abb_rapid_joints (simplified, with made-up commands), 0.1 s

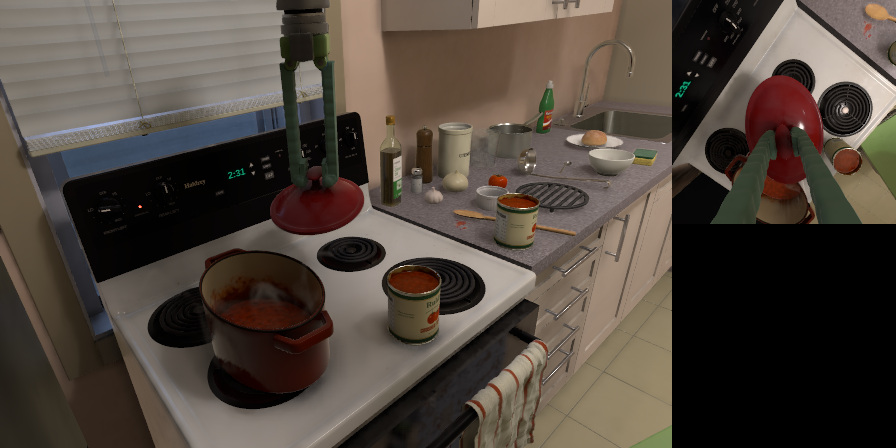R joints 54 65 48 0 66 -117, 523 -623 225, 1 -1 -100, -89 46 -2, 25. Torso joints 106. Camera 739 48 468, -31 -84 -44, -93 37 -6
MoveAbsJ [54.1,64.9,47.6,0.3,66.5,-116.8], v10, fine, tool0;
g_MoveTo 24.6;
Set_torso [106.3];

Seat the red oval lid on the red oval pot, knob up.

MoveAbsJ [52.3,63.9,48.5,0.9,66.9,-121.3], v200, fine, tool0;
g_MoveTo 0.4;
